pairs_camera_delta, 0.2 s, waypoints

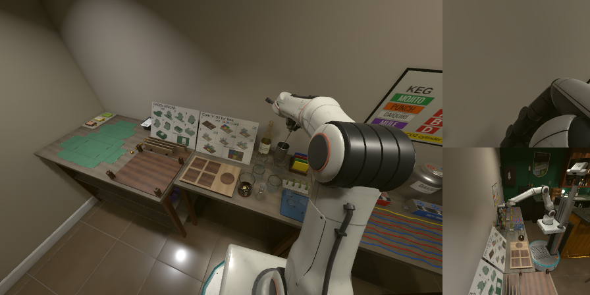R 404 -111 840, 16 55 82, 86 -49 16, 0, tips 21 58 176, 33 74 178, 9 77 178, -14 58 89, -31 56 80. Base. Camera 817, 0 -72 -69

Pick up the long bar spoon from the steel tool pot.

position x=+9 y=-54 z=-9 rotation rx=-7.4 ry=-1.1 rz=+0.9 grip=+1 thumb thumb_x=+0 thumb_y=+2 thumb_z=-1 index index_x=+0 index_y=-1 index_z=+0 middle middle_x=+0 middle_y=+0 middle_z=+0 ring ring_x=+0 ring_y=+0 ring_z=+1 little little_x=+0 little_y=+0 little_z=+0 | base forward=+0 left=+0 turn_left=+0.0
